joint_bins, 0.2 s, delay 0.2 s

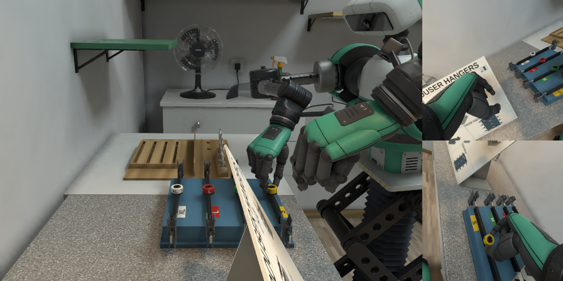R joints 88 6 -86 103 54 -72 56, 381 192 83, -1 1 -100, 71 70 0, 15, tips 15 25 124, 15 67 125, 7 44 66, -10 42 58, -22 41 53. L joints 97 111 -73 109 110 -68 1, 381 477 217, 3 -25 -97, -100 2 -4, 12, tips 15 -28 124, 15 -66 125, 7 -43 74, -10 -41 66, -21 -40 59. Torso joints 272. Base. Camera 553 926 421, -4 -95 -30, -100 4 2

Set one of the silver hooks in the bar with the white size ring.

131 130 132 130 133 126 127 49 128 128 128 128 130 128 128 128 132 128 126 131 129 127 130 128 128 128 128 128 128 128 33 128 128 128 128 128 128 128 128 128 128 128 128 128 128 128 128 128 128 128
